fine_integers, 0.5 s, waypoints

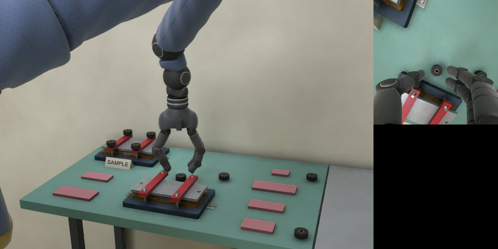R 732 70 852, 0 0 -100, 79 -61 0, 48, tips 0 -36 177, 15 34 178, -15 34 178. Base. Camera -56 -875 1376, 62 72 -31, 75 -66 -2
73179,7031,85171,-28202,-13836,-2,4826,0,-3639,17675,1517,3444,17796,-1517,3429,17792,0,0,0

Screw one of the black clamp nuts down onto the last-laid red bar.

73192,7028,84519,-28095,-14091,17,4827,0,-3650,17671,1517,3479,17794,-1517,3439,17785,1,4,5
